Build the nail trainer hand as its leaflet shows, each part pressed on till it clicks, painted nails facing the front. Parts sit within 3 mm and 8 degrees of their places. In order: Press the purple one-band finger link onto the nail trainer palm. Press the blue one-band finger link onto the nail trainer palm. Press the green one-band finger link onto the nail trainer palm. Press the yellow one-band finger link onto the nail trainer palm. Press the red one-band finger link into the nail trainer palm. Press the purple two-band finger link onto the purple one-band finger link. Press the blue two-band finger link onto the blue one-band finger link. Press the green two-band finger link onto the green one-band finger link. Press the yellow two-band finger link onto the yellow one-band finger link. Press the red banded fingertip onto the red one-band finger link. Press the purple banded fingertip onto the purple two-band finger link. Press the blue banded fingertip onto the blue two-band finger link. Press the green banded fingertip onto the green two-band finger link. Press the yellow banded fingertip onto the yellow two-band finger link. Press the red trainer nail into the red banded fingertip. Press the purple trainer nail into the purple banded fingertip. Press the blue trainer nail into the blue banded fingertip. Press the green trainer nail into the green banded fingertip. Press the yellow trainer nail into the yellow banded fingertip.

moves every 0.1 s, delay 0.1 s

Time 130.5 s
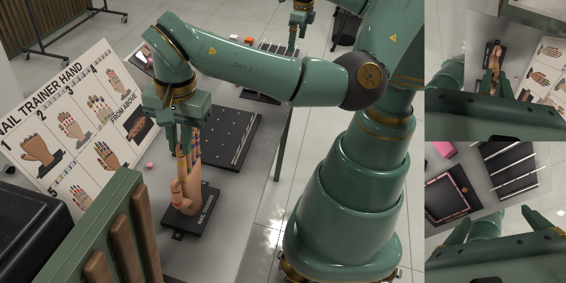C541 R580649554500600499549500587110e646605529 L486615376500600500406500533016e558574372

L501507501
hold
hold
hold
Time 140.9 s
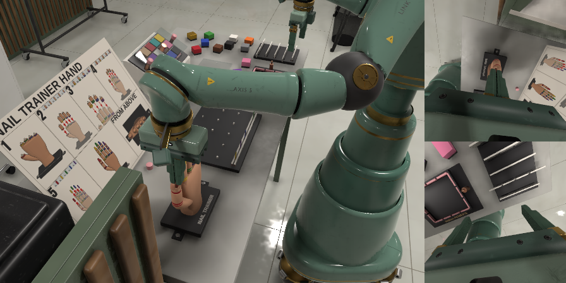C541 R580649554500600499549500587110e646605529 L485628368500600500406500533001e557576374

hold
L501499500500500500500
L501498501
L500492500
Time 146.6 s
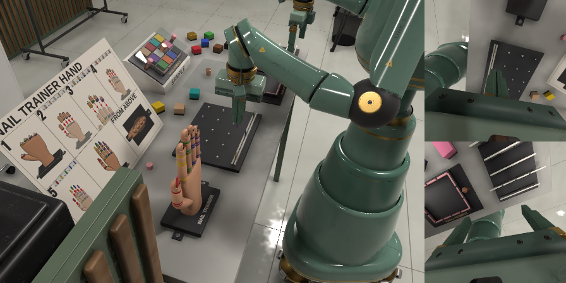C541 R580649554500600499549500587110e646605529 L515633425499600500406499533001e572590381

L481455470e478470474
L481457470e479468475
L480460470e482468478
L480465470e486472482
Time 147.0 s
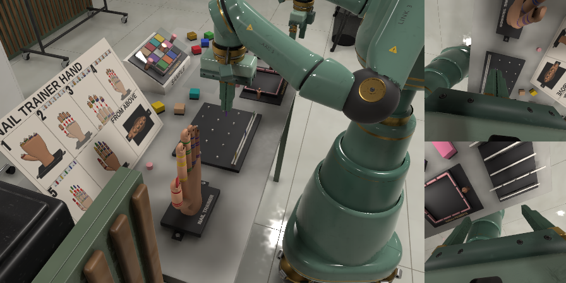C541 R580649554500600499549500587110e646605529 L508616414499600500406499533001e563577370

L481472471e489477486
L481480471e492484491
L482487472
L485493475
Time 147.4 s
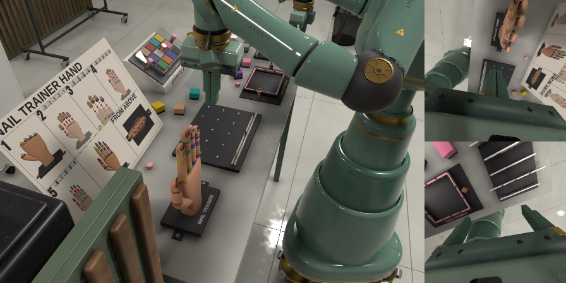C541 R580649554500600499549500587110e646605529 L498605400500600500406500533001e560570366

L488498480e497491496
L492500487e498493497
L495502493e499498500
L498502497
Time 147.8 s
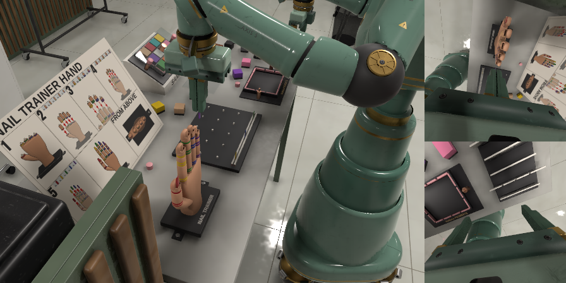C541 R580649553500600499549500587110e646605529 L495605394500600500406500533001e559568365

hold
hold
hold
hold
L499506500
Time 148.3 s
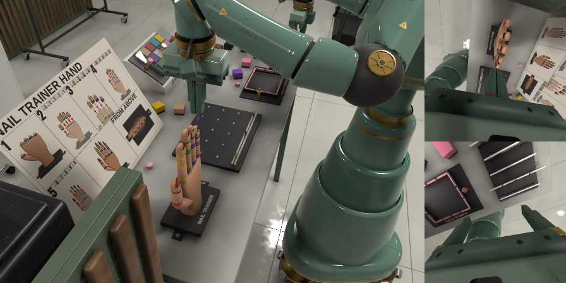C541 R580649554500600499549500587110e646605529 L494605393500600500406500533001e559568365

L498512501
L499514501500501500500
L500514500
L500512500
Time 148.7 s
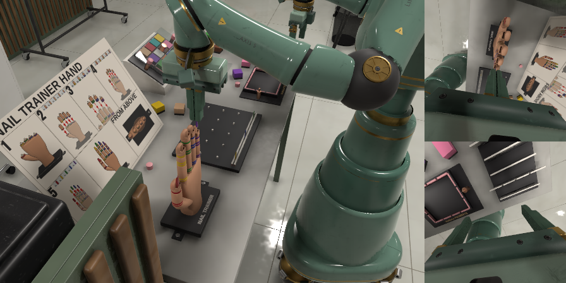C541 R580649554500600499549500587110e646605529 L494611393500600500406500534001e560572368

L501509500
L500507500
L500507500e502508505
L500508500
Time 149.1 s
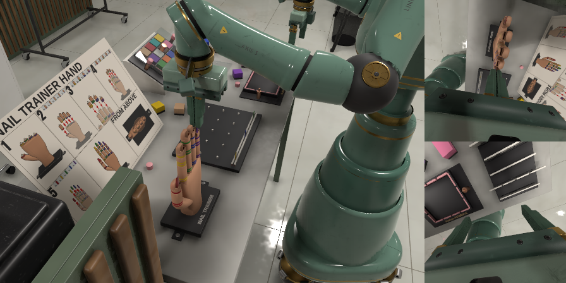C541 R580649554500600499549500587110e646605529 L494614393500600500406500534001e560574370

L500508500
L500506500
hold
hold
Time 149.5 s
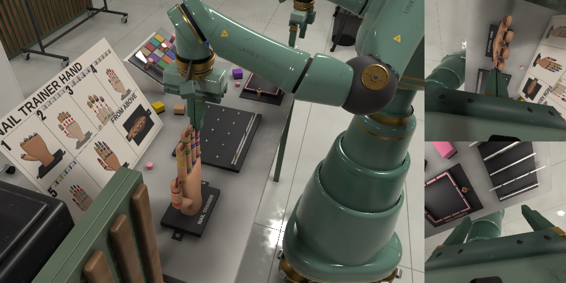C541 R580649554500600499549500587110e646605529 L494615393500600500406500534001e561575370

L500503500
L500501500500500499515
L500500500
hold
hold
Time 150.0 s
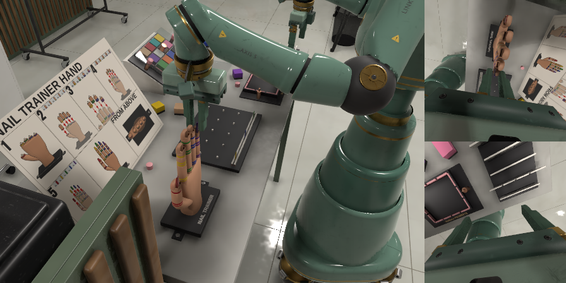C541 R579649554500600499549500587110e646605529 L493615393501600500406501534016e560575370

L501497500
L500489500
L500480501
L502480504
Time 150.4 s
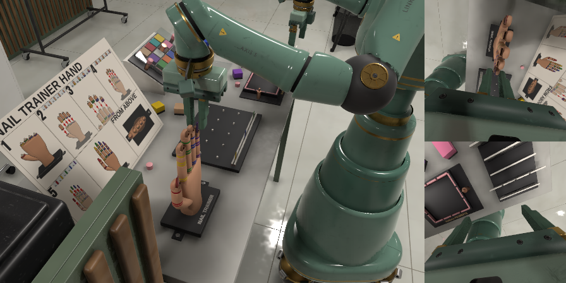C541 R580649553500600499549500587110e646605529 L494610393500600500406500534016e559571368

L505484507
L509491513e500496497
L513498520
L518506529
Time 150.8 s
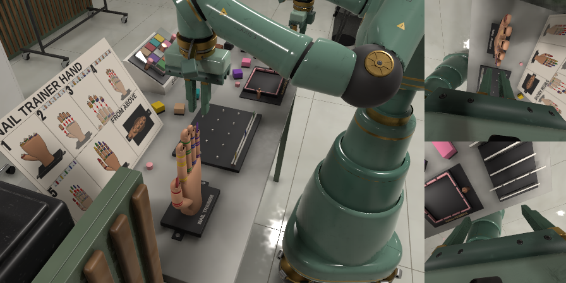C541 R580649553500600499549500587110e646605529 L496606398500600500406500534016e559569366

L521512534
L523520537e506518511
L522527537e508526517
L522535537e511530521
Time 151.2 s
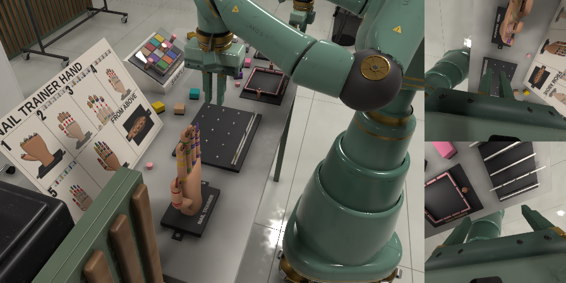C541 R580649554500600500549500587110e646605529 L506615414500600500406500534016e561575370

L523540537e515532524
L524542537e518533527
L524544538
L523544538
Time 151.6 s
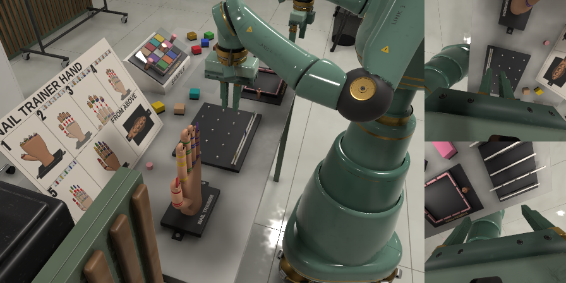C541 R580649554500600500549500587110e646605529 L516633430501600500406501534016e568589381

L522542537
L519540531
L515535524e515514520
L510529516e512510515
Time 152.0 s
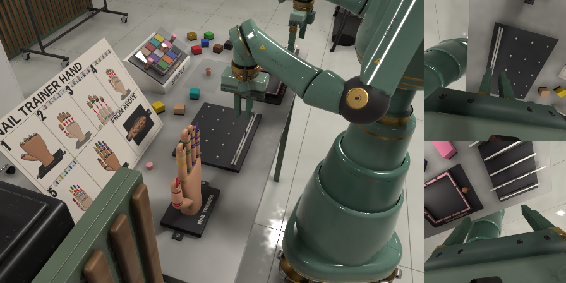C541 R580649554500600499549500587110e646605529 L524650444501600500406501534016e575597392

L506522509
L503512503
hold
hold
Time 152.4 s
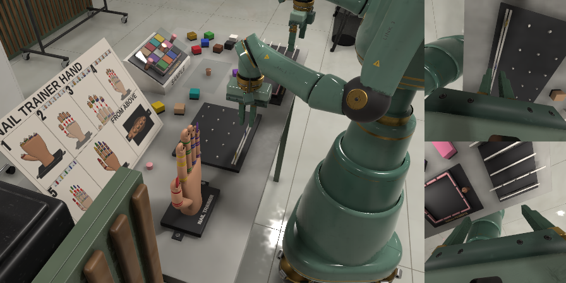C541 R580649554500600499549500587110e646605529 L526657446501600500406501534016e576599395

L500499500
L500500500
L499505500500499501500
L499509499
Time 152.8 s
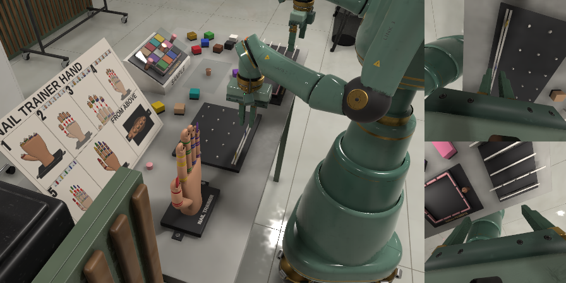C541 R580649554500600499549500587110e646605529 L526657446500600500406500533016e576599395

L500511499
L500512500501500500500
L500510500
L500508500
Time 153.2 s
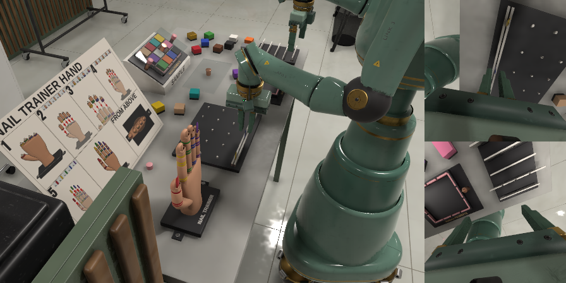C541 R580649554500600499549500587110e646605529 L525662446500600501406500533016e577599395

hold
L500502500500500500484
hold
hold
